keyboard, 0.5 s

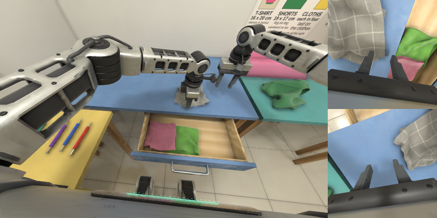R 293 348 422, -1 100 -1, -99 0 16, 50. L 118 403 360, 1 100 5, -9 6 -99, 41. Base. Head 5 52. Camera 1225, 0 79 62, 100 0 0

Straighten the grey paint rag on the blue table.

L> a3 f31 w6 x7
